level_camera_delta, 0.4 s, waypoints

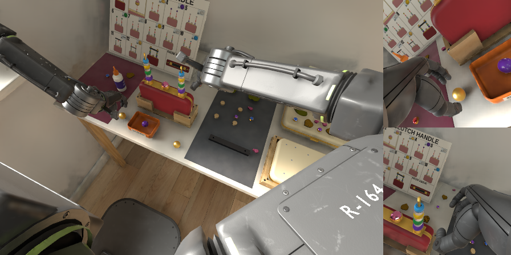R 34 422 406, -38 91 18, 42 -1 91, 29, tips 13 11 90, 13 68 91, 5 37 63, -8 34 55, -18 33 50. L -236 603 411, 0 100 -1, -25 -1 -97, 45, tips 13 -11 104, 20 -68 105, 6 -68 105, -8 -34 55, -18 -33 50. Base. Camera 644, 4 87 50, 100 -4 0

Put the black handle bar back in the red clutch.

R519500490500500500501t499500500i500500500m499500500l501500499 L500500500500500500501t500500500i500500500m500500499r500500500l500500500 B500500500
